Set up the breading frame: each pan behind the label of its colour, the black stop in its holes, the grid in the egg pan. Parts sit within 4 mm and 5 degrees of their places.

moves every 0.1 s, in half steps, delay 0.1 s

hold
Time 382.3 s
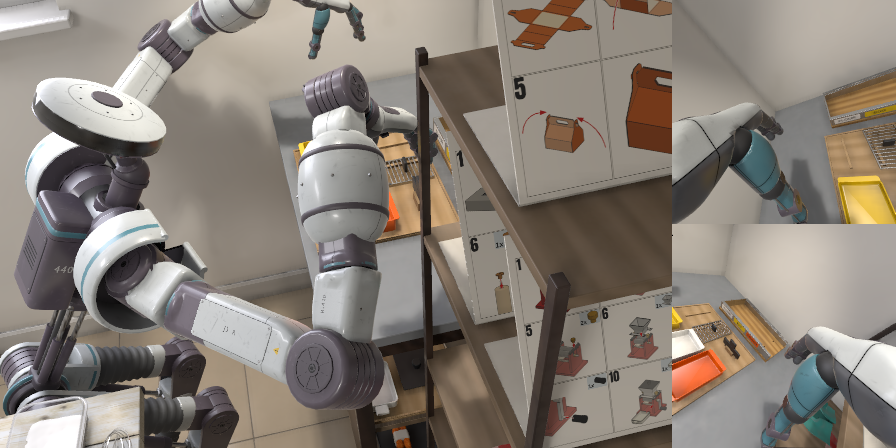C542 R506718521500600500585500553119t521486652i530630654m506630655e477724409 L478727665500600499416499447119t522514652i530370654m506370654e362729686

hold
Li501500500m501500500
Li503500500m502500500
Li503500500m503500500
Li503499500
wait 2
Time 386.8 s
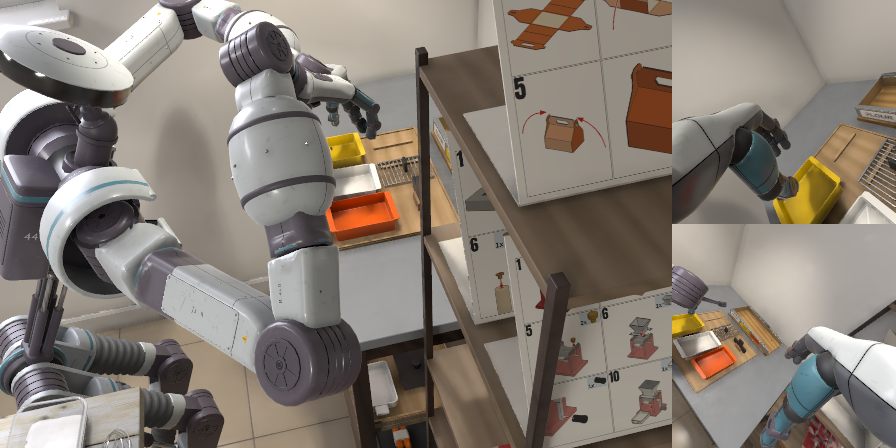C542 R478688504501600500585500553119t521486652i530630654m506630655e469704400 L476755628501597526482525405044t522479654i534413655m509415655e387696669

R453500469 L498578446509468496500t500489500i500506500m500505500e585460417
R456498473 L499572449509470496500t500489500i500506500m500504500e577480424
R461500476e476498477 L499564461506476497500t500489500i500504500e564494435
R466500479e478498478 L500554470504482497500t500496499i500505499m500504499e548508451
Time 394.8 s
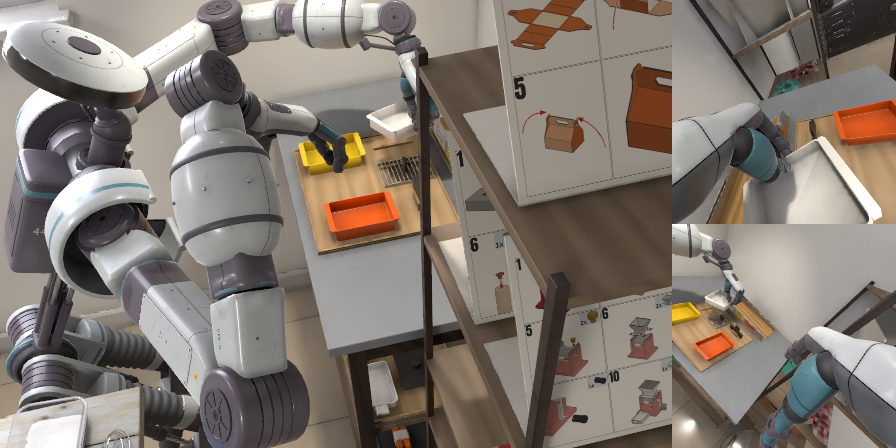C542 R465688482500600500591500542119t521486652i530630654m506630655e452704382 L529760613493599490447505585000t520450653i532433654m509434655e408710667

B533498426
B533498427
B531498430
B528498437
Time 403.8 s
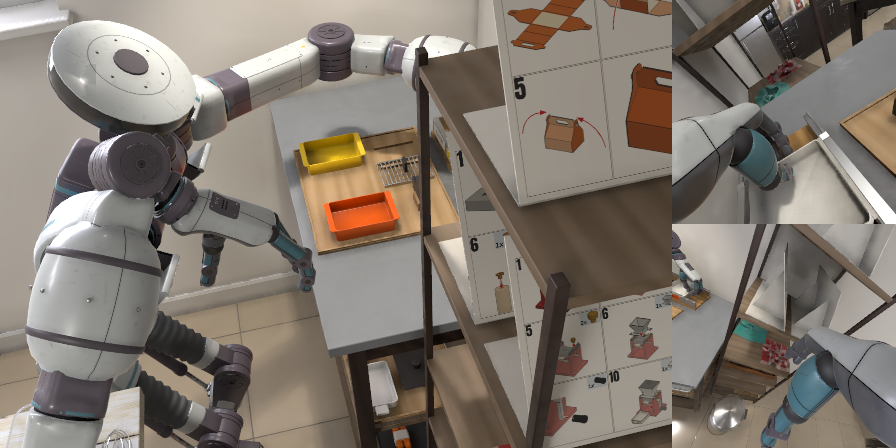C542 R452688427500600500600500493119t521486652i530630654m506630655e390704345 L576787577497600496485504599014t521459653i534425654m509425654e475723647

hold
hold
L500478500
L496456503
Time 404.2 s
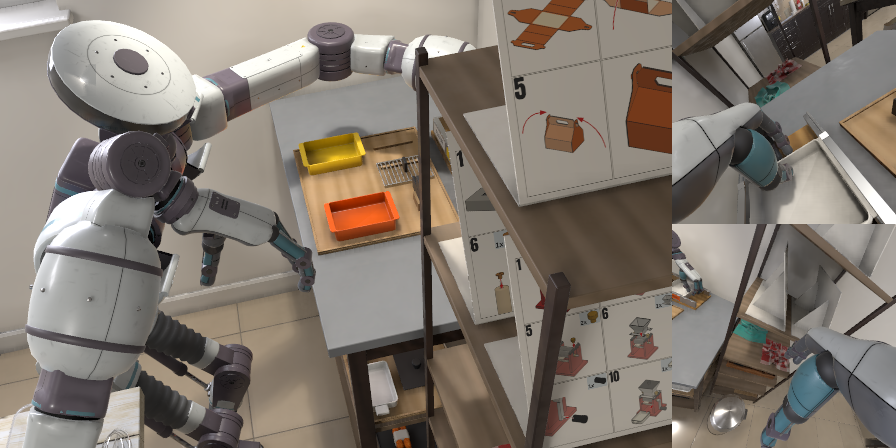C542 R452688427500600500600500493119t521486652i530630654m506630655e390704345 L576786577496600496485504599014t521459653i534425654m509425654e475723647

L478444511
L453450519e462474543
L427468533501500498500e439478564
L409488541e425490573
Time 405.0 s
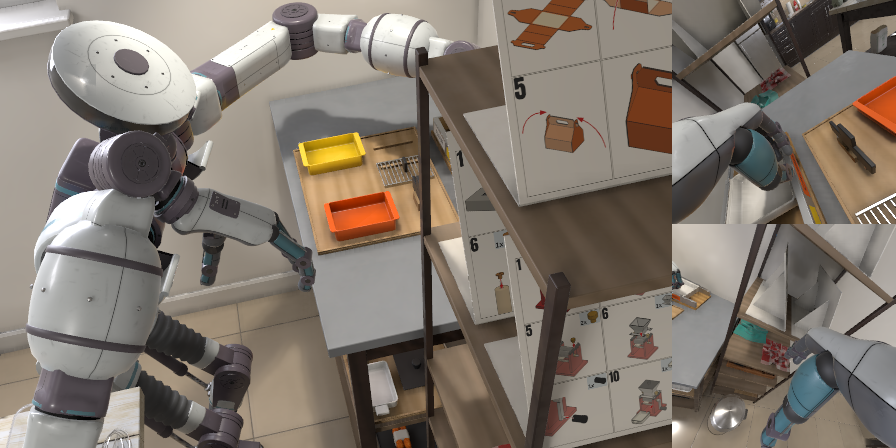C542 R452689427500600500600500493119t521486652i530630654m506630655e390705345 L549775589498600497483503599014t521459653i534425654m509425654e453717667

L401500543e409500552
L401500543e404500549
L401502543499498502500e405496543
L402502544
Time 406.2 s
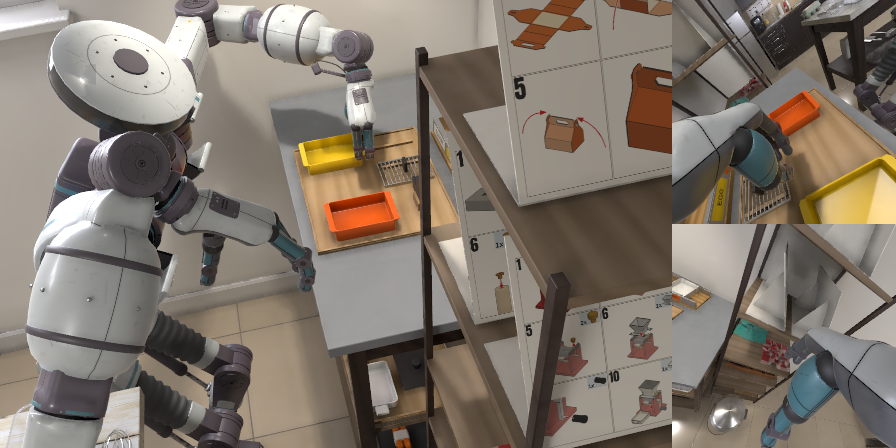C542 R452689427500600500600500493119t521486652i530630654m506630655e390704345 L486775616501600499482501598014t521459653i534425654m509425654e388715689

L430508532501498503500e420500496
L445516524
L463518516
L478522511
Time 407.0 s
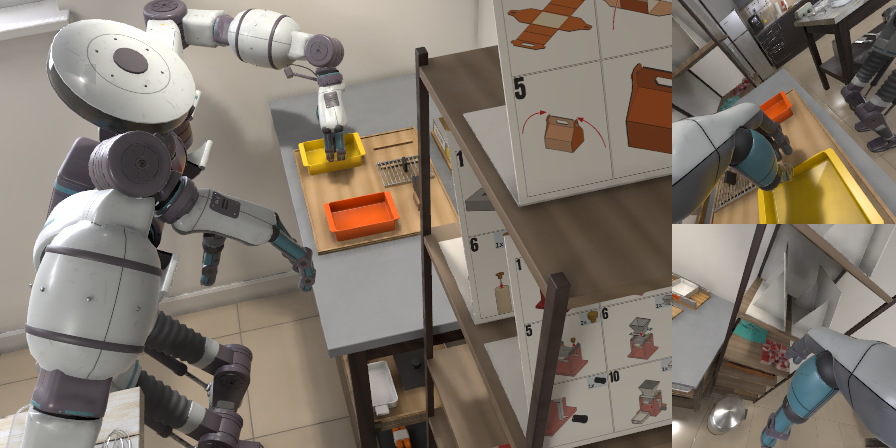C542 R452688427500600500600500493119t521486652i530630654m506630655e390704345 L470780622500600500481500598014t521459653i534425654m509425654e366715688

hold
L501512503
L502526505
L500532504
L501532503i500501500m500501500
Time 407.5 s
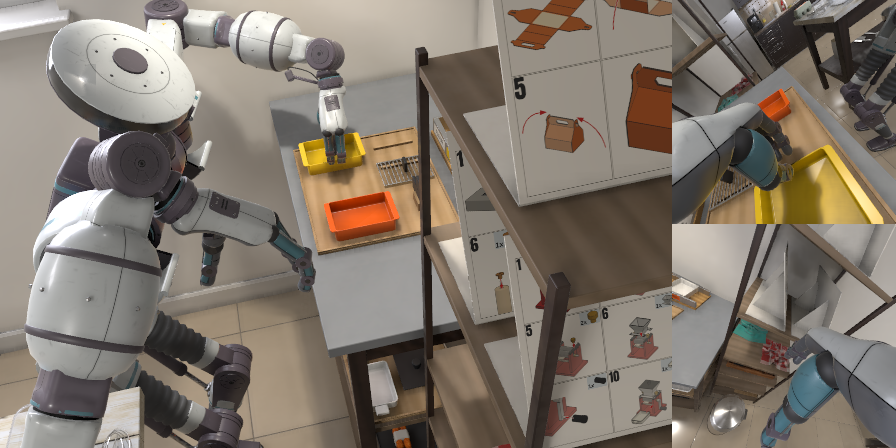C542 R452688427500600500600500493119t521486652i530630654m506630655e390704345 L470784623500600500482500598014t521459653i534425654m509425654e367714688

L500528500t500497500i500504500m500505500
L500524500
L500514500t500497500i500504500m500505500
L500506500t500497500i500504500m500505500
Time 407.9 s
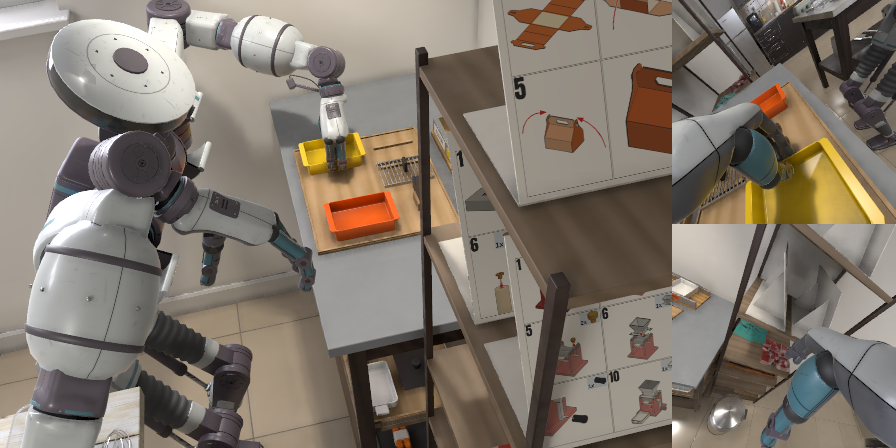C542 R452688427500600500600500493119t521486652i530630654m506630655e390704345 L470789623500600500482500598007t521456653i534428654m509429654e368714688

L500502500t500497500i500504500m500505500
Lt500497500i500505500m500504500
Lt500501500i500503500m500501500
Lt501488496i499505498m499506497
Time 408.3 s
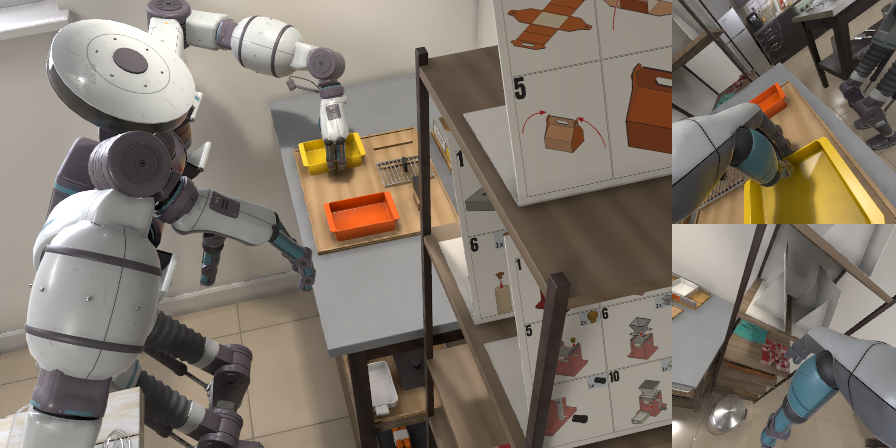C542 R452688427500600500600500493119t521486652i530630654m506630655e390704345 L471790623500600500482500598001t522454653i534433655m509434655e368714688

L500496500t503474490i497510495m499512493
L500478500t505464483i496515492m498517490
L500454500
L500430500t504466484i497516493m497517491e489506499
L501416498e494508499
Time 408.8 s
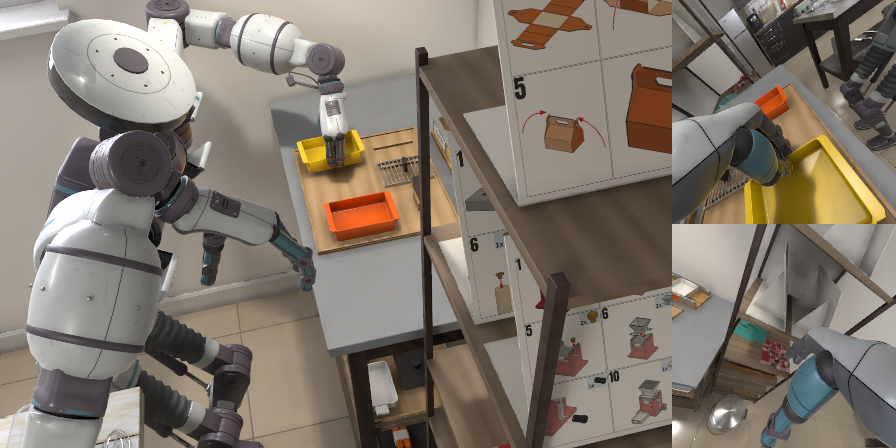C542 R452688427500600500600500493119t521486652i530630654m506630655e390704345 L471785623500600500481500598000t522451652i533434654m511435654e367714688

L512414491
L527422481
L552446465499500502500
L573470451
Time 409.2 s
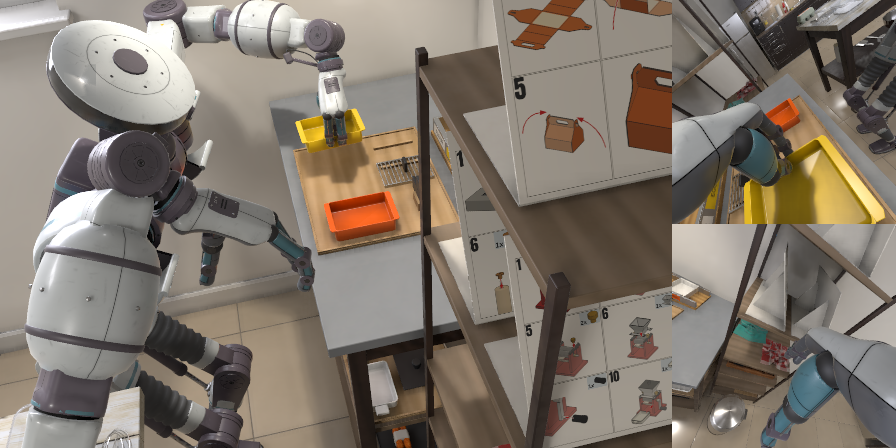C542 R452688427500600500600500493119t521486652i530630654m506630655e390704345 L473768621500600500481500598000t521452652i534434654m507435654e369715689

L588488441498500503500
L590498438
L590500438497500501500
L590498438497500501500
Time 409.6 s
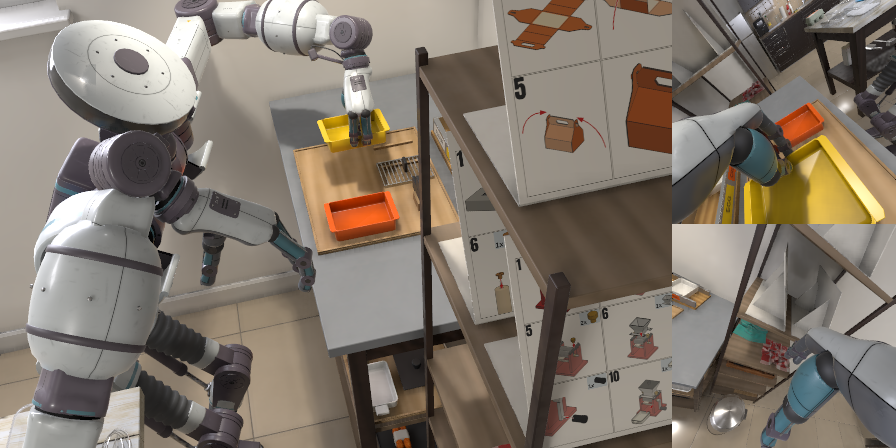C542 R452688427500600500600500493119t521486652i530630654m506630655e390704345 L490764610498600498481501598000t521452652i534434654m507435654e392714689

L590498438
L591500439498500499500e610498474
L591500439497500501500
L591498439
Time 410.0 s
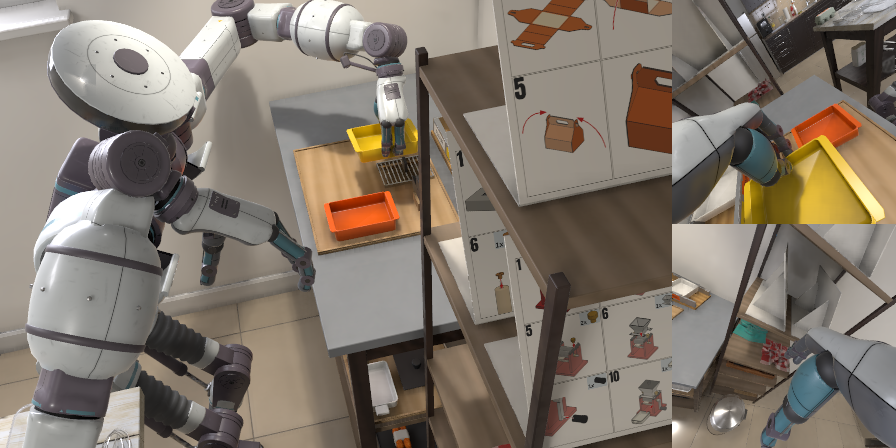C542 R452688427500600500600500493119t521486652i530630654m506630655e390704345 L509764597496600497482503598000t521452652i534434654m507435654e416715685

L590500438498498499500
L590500438498498499500e596498455
L589500439498500499500e593498451
L590498440498500499500e592498446
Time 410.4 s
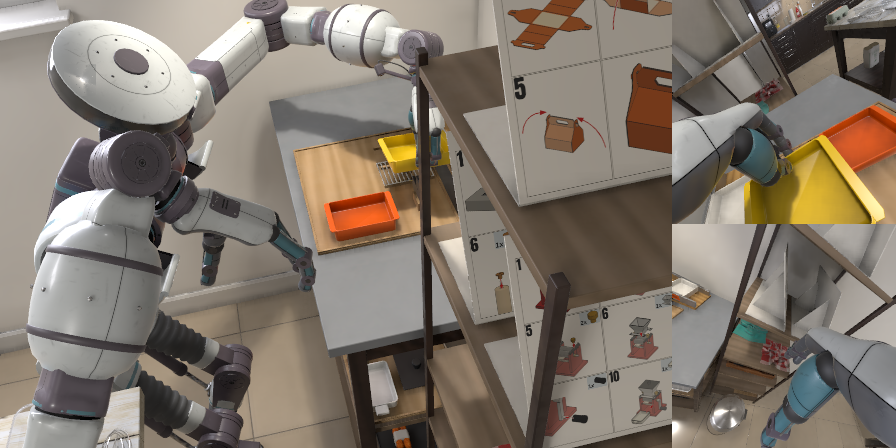C542 R452688427500600500600500493119t521486652i530630654m506630655e390704345 L528764584495600495481504598000t521452652i534434654m507435654e438715677

L591502439499500502500e590500440
L591498439e588498437
L590502438498500499500e583502434
L590500440498498499500e581502428
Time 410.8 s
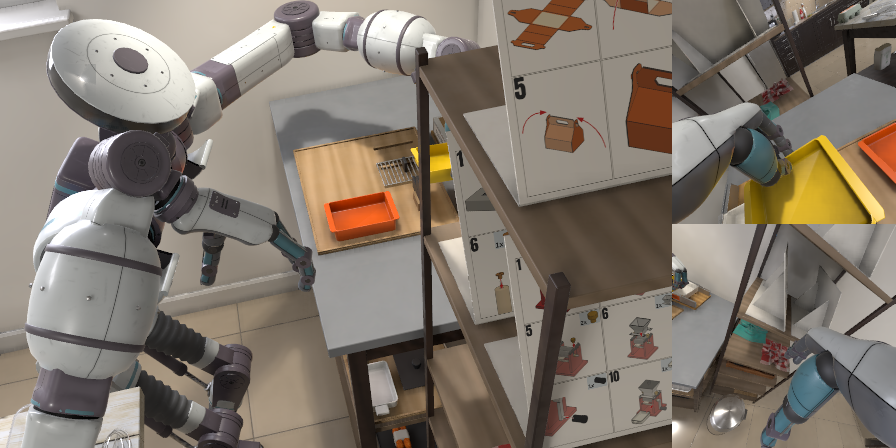C542 R452688427500600500600500493119t521486652i530630654m506630655e390704345 L547764571493600493481505598000t521452652i534434654m507435654e458715664

L591496439498498499500e576498425
L589500439e574502420
L585500442498500499500e568502419
L579500448e560504421
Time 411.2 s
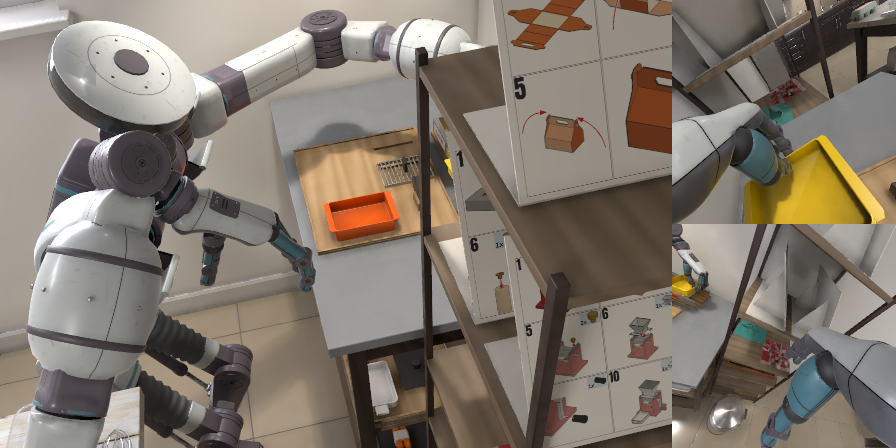C542 R452689427500600500600500493119t521486652i530630654m506630655e391705345 L565764558492599492481507598000t521452652i534434654m507435654e474716648

L564512460500498500500e550506431
L550518468e534506448
L534520480e522508464
L519524490499500497500e513510480
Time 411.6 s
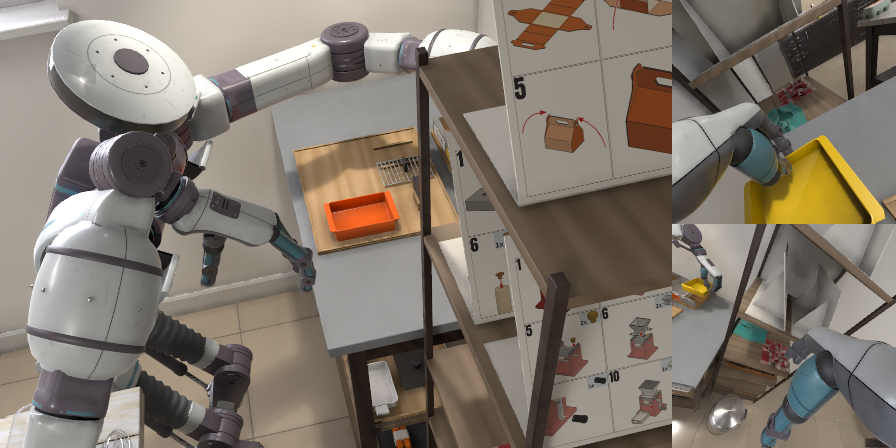C542 R452689427500600500600500493119t521486652i530630654m506630655e390704345 L579766548490599490480508598000t521452652i534434654m507435654e485717633

L510518499t503467484i495517492m500517490
L503512502
hold
hold
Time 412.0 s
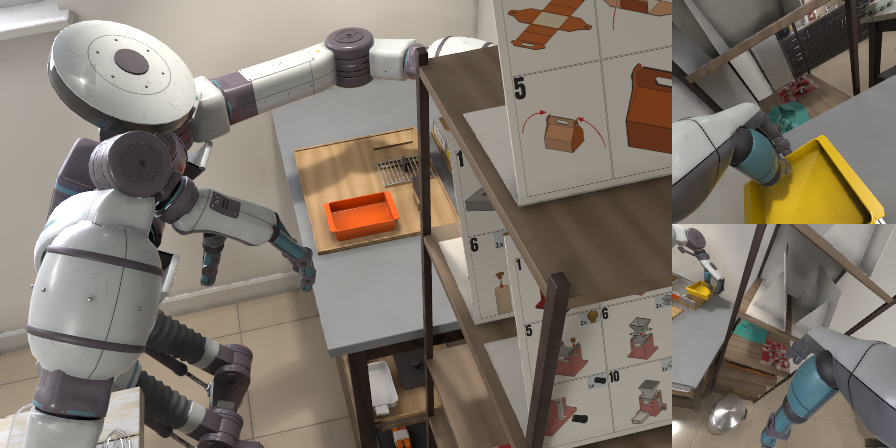C542 R452688427500600500600500493119t521486652i530630654m506630655e390704345 L582770547491599490480508598000t521452652i532434654m508435654e487719631

hold
L498516499503506502500
L498532499503510502500
L498536499503508502500
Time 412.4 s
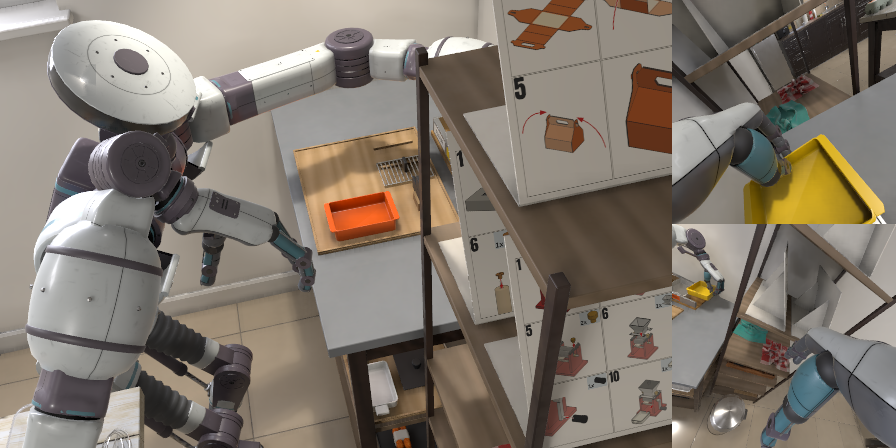C542 R452688427500600500600500493119t521486652i530630654m506630655e390704345 L582771547491599491482508598000t521451652i531434654m508435654e487719630

L501526503
L505516503501500498500
L506514501500500496500
L500516500503500490500
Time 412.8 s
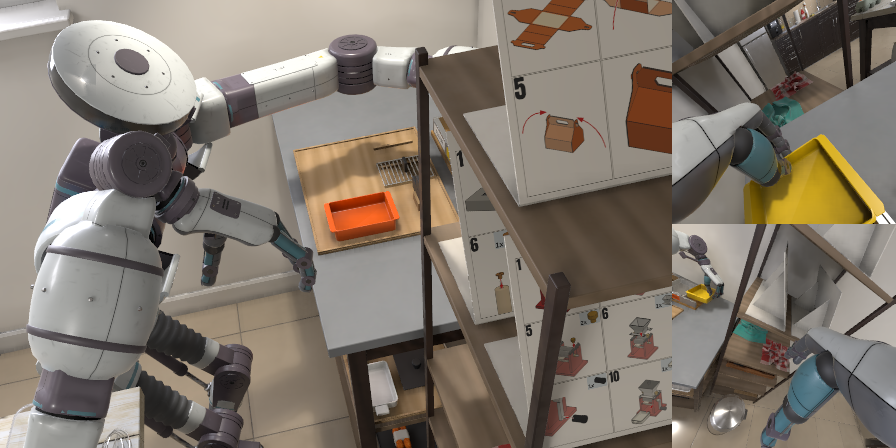C542 R452688427500600500600500493119t521486652i530630654m506630655e390704345 L582777547490599492485506599000t521451652i531434654m508435654e488722628

L494522499503500486500
L494524499503500486500e487502523
L494526499e490504515
L496522500500500496500e496506507
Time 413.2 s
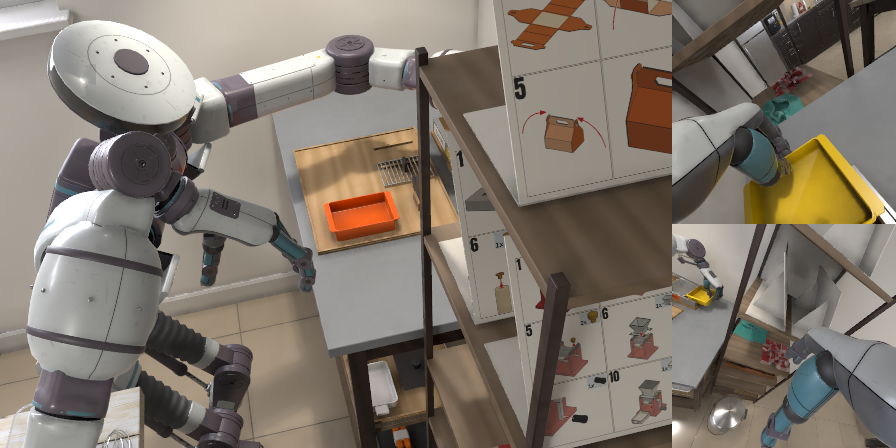C542 R452688427500600500600500493119t521486652i530630654m506630655e390704345 L582782547499600494486505599000t521451652i531434654m508435654e486723631

L497520501
L498510499
L496508500
L499504502
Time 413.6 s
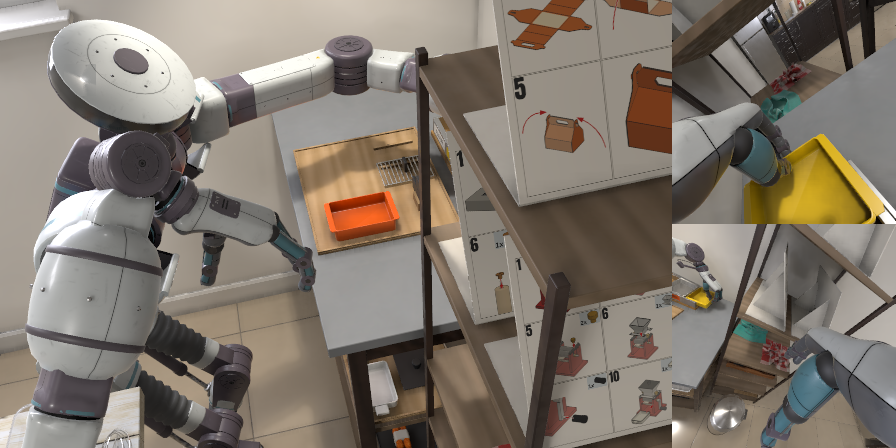C542 R452688427500600500600500493119t521486652i530630654m506630655e390704345 L582786547500600494486506599000t521451652i531434654m508435654e485725632

L503504504t502467485i499517493
L503502502
hold
hold
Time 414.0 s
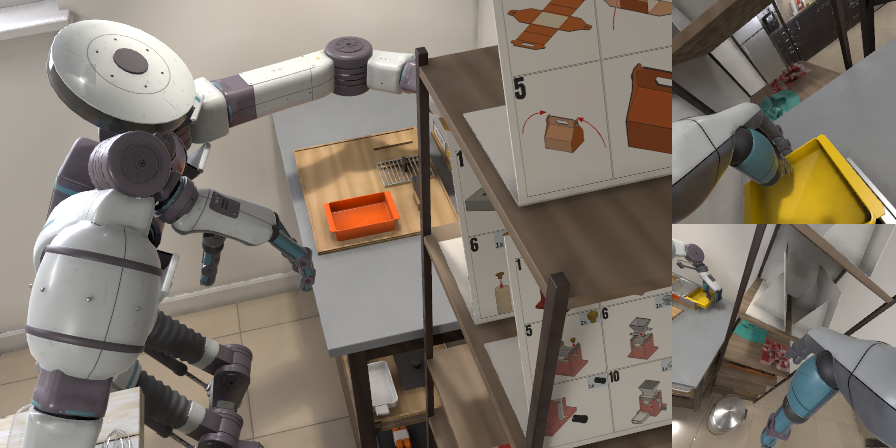C542 R452688427500600500600500493119t521486652i530630654m506630655e390704345 L582786548500600494486506599000t521452652i534434654m508435654e485725632

hold
L496498503494502499500
L494498503488504498500
L500500504490504497500
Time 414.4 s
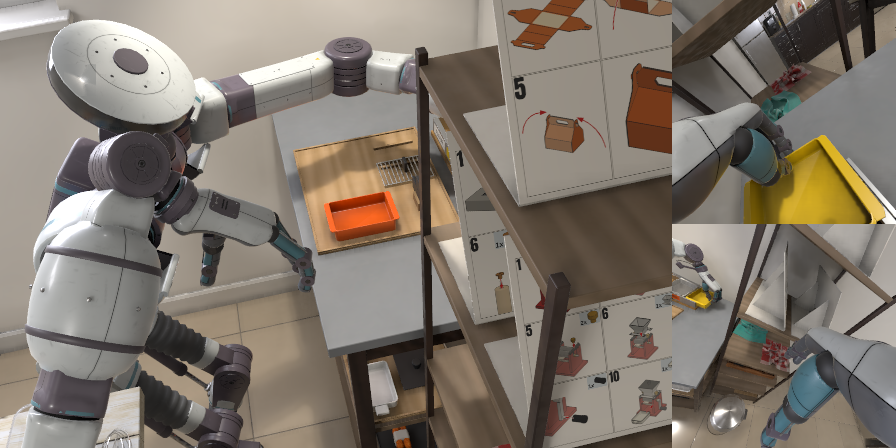C542 R452688427500600500600500493119t521486652i530630654m506630655e390704345 L581786548501600491486509599000t521452652i535435654m508435654e485726633

L508500502
hold
L501502498
L498500499
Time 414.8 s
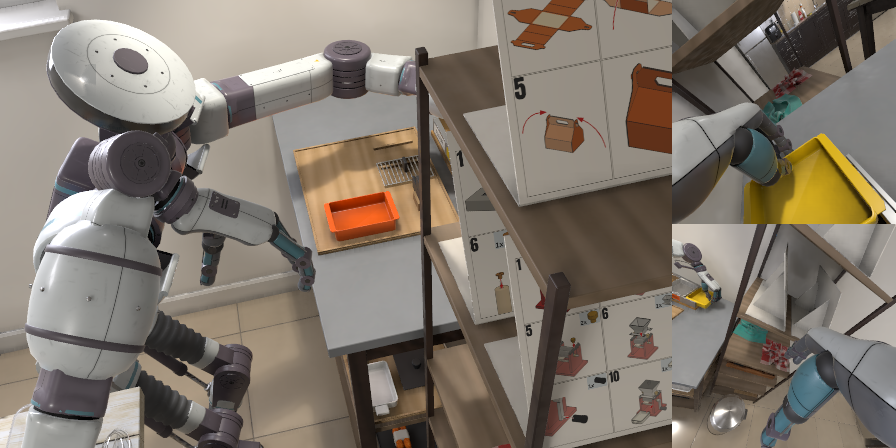C542 R452688427500600500600500493119t521486652i530630654m506630655e390704345 L582786548502599488488512599000t522452652i535434654m508435654e484728634

L497500501
hold
hold
hold
L497500517500500500500
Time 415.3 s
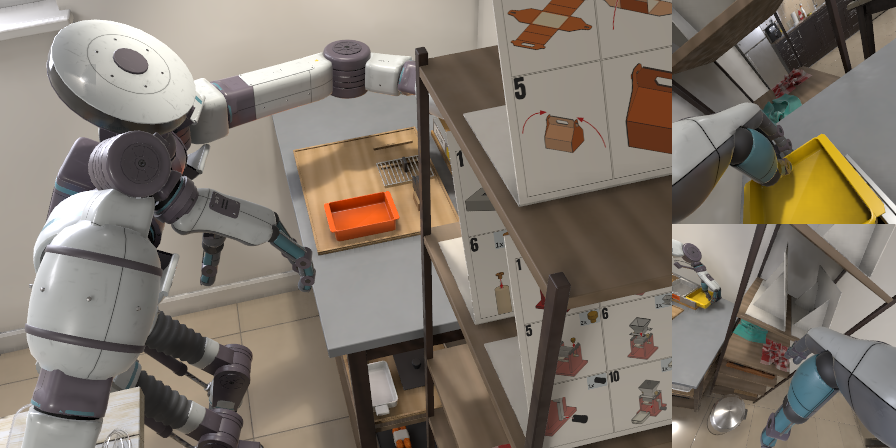C542 R452688427500600500600500493119t521486652i530630654m506630655e390704345 L582786548502599488488512599000t522452652i535434654m508435654e484728634

L494500536499498502500
L491500552e481494530
L489500560502500501500
L489500565
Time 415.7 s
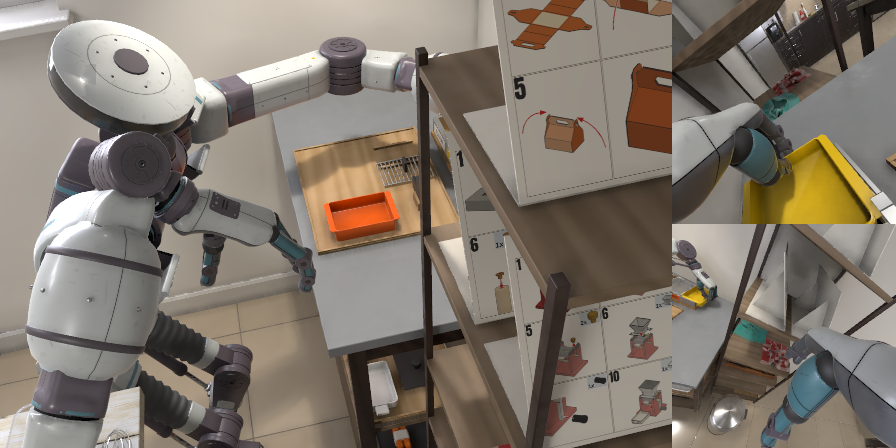C542 R452689427500600500600500493119t521486652i530630654m506630655e390704345 L580786556501599488486512598000t522452652i535434654m508435654e482728638

L489500565503500499500
L489502565
L487500564502500501500i494517492m499516491e479490530
L489500558e485490523
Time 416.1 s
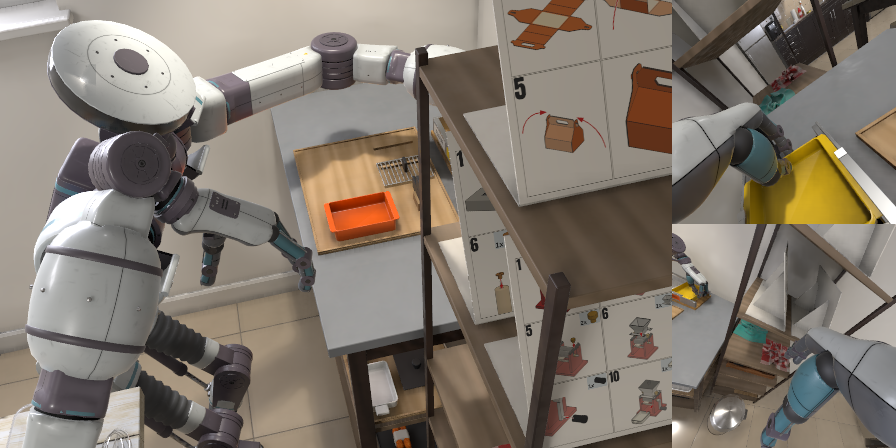C542 R452688427500600500600500493119t521486652i530630654m506630655e390704345 L577787569502599490486510599000t522452652i535434654m508435654e476728645

L492498544502500501500t502475489i496513494m501513493
L495500525t502491497i500505498m505505497
L500500509t502500500i503500500m504500500
Lt500501500i501499500m500499500
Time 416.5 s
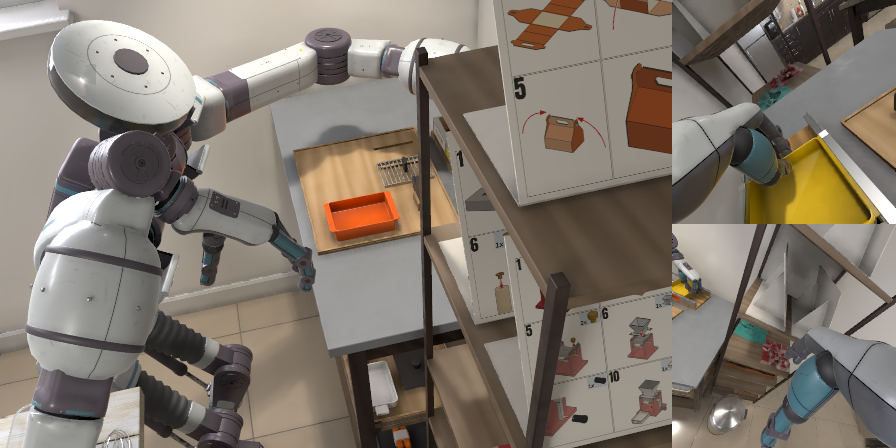C542 R452688427500600500600500493119t521486652i530630654m506630655e390704345 L576787577501600490486510599000t522452652i533433654m508435654e473727649

Li501499500m500499500
Lt500500499i501499500
Lt500502500i501498500m500497500
Lt499506500i501493500m500492500
Lt499507501i499494500m501492500
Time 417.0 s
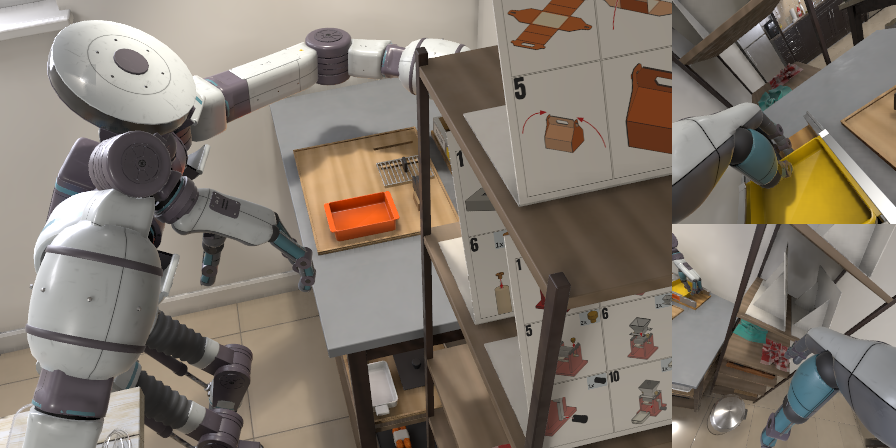C542 R452688427500600500600500493119t521486652i530630654m506630655e390704345 L576787577501600491486509599003t522455652i535431655m508433654e473727649

Lt500504501m501495500
Lt500500501
hold
hold
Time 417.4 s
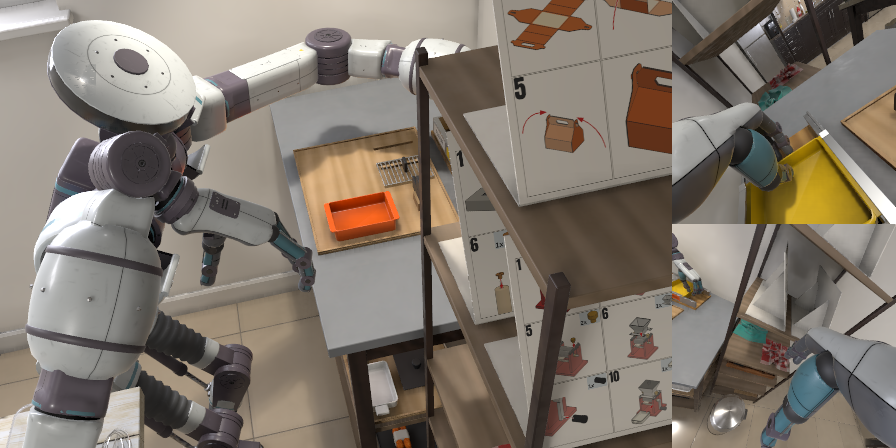C542 R452688427500600500600500493119t521486652i530630654m506630655e390704345 L576787577501600491486509599015t521460653i534425655m509425654e473727649

hold
L500476500
L494454499
L465450492
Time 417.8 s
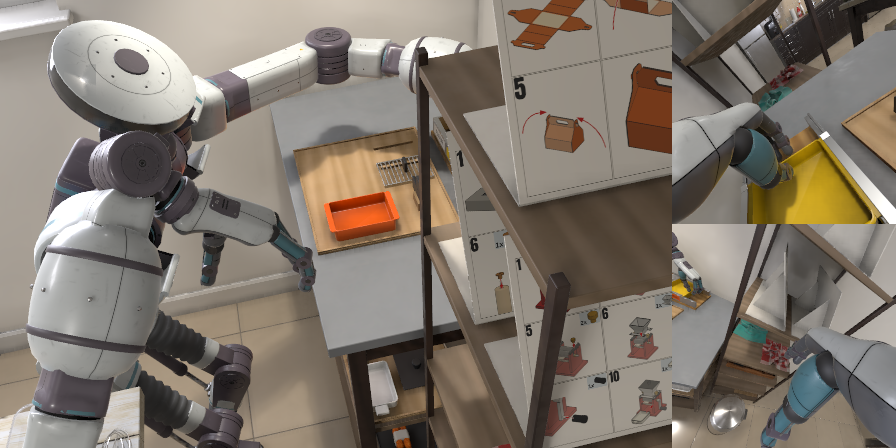C542 R452688427500600500600500493119t521486652i530630654m506630655e390704345 L576784577501600491486509599014t521459654i534425655m509425654e473726649

L433466485502500501500e462478543
L407480482503498499500e448478556
L394492480503498502500e441488556
L391500478e438492555
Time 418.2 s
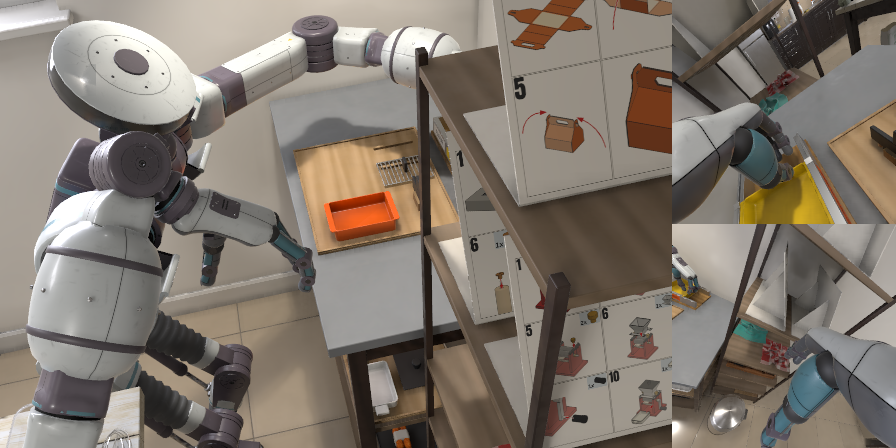C542 R452689427500600500600500493119t521486652i530630654m506630655e390704345 L561777574502600493485507599014t521459654i534425655m509425654e465722657

L392500476502500501500e442492548
L390500475502498501500e441492545
L390500475502498501500e443492541
L389502477501498503500e445492538
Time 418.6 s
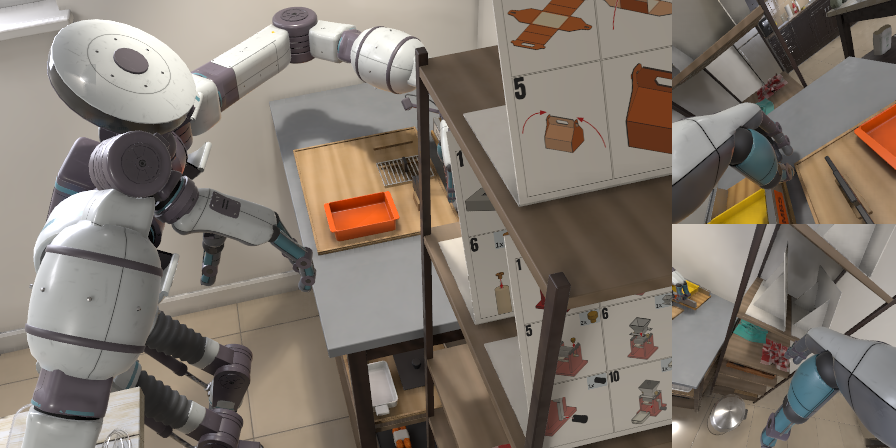C542 R452688427500600500600500493119t521486652i530630654m506630655e390704345 L539777569502600495484505599014t521459654i534425655m509425654e453720668

L389502477503500504500e447494534
L392500476503500502500e452492528
L392500476e450494527
L392500476501498503500e451498526
